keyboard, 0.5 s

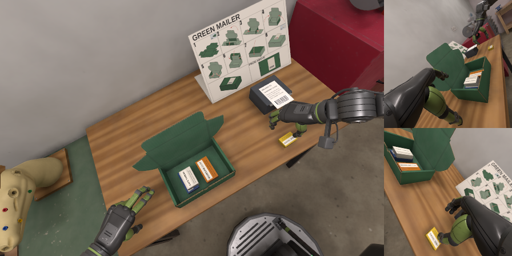R 212 618 287, -1 100 0, -83 -1 56, 58, tips 15 10 125, 24 83 126, 7 83 126, -10 40 66, -22 40 59. L -241 575 41, 21 87 45, -36 50 -79, 96, tips 15 12 123, 24 -105 125, 7 -106 125, -10 -41 66, -21 -40 60. Base. Camera 729, -15 88 46, 99 17 0

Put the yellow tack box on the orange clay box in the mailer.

R> d30 f4 w3 e21 x1
